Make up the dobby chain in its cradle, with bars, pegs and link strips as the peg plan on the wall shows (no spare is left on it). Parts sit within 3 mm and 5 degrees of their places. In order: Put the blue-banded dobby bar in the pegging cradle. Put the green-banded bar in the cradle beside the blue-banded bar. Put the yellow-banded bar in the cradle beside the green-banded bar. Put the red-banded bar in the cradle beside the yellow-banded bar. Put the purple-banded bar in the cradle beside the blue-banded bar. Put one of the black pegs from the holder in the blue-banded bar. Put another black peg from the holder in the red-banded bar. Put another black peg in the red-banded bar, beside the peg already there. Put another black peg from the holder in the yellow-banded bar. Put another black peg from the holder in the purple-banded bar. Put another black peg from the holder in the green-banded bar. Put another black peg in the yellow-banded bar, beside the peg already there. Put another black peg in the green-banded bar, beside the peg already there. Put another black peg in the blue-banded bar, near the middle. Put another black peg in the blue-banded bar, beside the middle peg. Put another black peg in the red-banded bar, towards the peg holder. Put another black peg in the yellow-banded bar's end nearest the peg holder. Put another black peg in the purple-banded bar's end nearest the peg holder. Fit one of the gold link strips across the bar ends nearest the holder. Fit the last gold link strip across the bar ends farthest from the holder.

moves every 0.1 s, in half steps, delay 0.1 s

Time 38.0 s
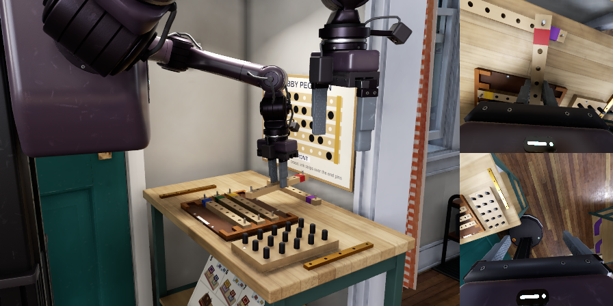C514 R540534403500600500529500404110e516452334 L532593528507600496577492437023e457502548

L474498498498420496500
L474498498498418496500e479502506
L474498498500418496500e486498505
L474498498500422498500
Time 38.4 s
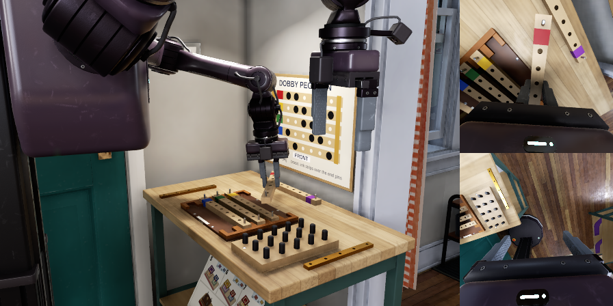C514 R540534403500600500529500404110e516451334 L526593528512599501599488495023e451502550

L476498498500430498500
L480500498500440498500
L484514499500456498500
L490526499502474498500
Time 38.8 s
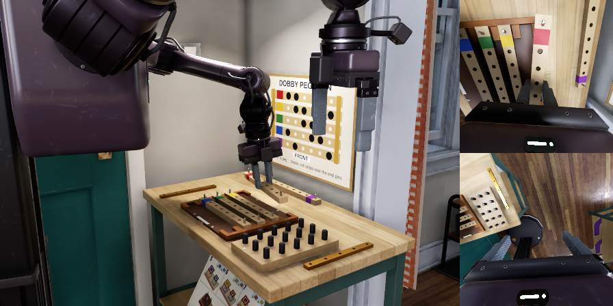C514 R540534403500600500529500404110e516452334 L522593528512599507589486543023e449504551

L494536497502488500500
L498534498
L498520500
hold
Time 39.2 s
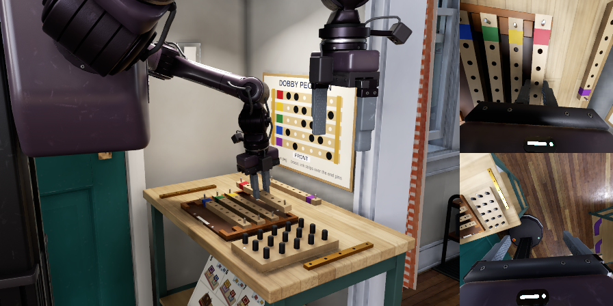C514 R540534403500600500529500404110e516452334 L521601528511599509585486551023e450507550

hold
hold
hold
L498506498498500498500
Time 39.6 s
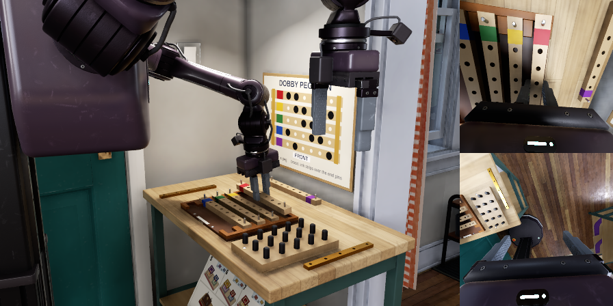C514 R540534403500600500529500404110e516452334 L521601528511599509585486551023e450507550

L498510498
L498508500500498500500
L498504500
L498502496
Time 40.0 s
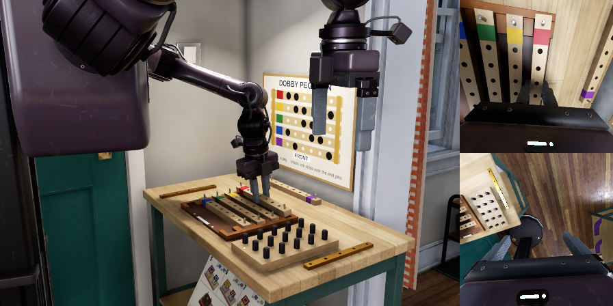C514 R540534403500600500529500404110e516452334 L521603528511599508585486551023e450507550

L501500494
L501500494498500498500
hold
L496500498498500498500
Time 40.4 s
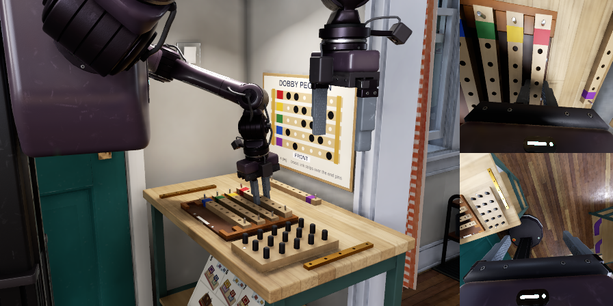C514 R540534403500600500529500404110e516452334 L521604527512599508584486552023e450508550

L492500497
L492502497498500502500
L494506497495500506500
L496510500491500515500
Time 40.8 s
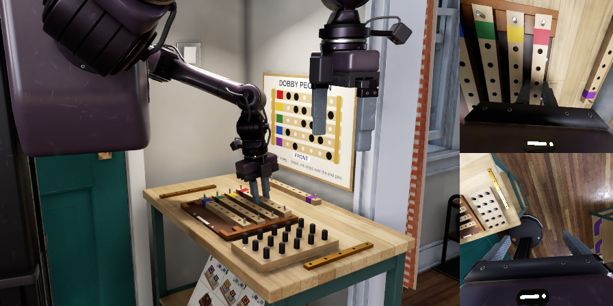C514 R540534403500600500529500404110e516452334 L521604527512599506585486551023e449508550

L498510500488500523500
L498506498493500515500
hold
L498502500500500500500
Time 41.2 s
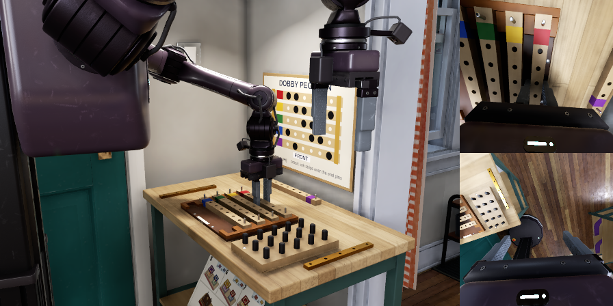C514 R540534403500600500529500404110e516452334 L521606527500600500586500552023e455509548

hold
hold
L498502500500500500510
L498502500500500500509
hold
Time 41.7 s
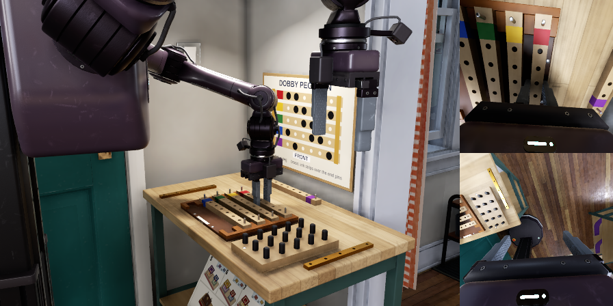C514 R540534403500600500529500404110e516452334 L521606527500600500586500552023e455509548

hold
hold
hold
L498494498
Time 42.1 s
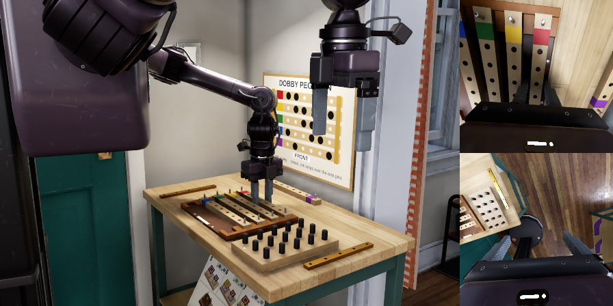C514 R540534403500600500529500404110e516452334 L521606527500600500586500552032e455509548

L498478498
L500460500500500500505
L505450509
L514452517
